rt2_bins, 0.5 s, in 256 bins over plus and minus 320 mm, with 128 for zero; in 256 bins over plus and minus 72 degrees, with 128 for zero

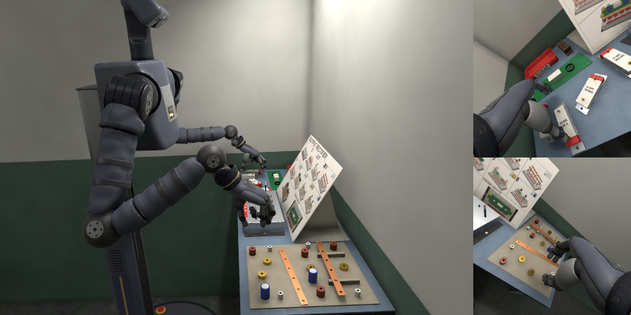R 385 -279 1030, 0 0 -100, 100 9 0, 33, tips 15 23 125, 24 71 125, 6 70 125, -10 40 66, -21 39 59. L 399 459 900, 0 1 -100, -100 -2 0, 96, tips 15 9 124, 23 -102 125, 6 -103 125, -10 -40 66, -21 -39 59. Base. Camera 369 -1039 1475, -3 95 -32, 100 2 -4

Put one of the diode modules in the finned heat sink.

0 128 128 128 128 128 128 167 128 128 128 128 128 128 128 128 128 128 128 128 128 128 128 117 128 128 128 128 128 0 128 128 128 128 128 128 128 128 128 128 128 128 128 128 128 128 128 128
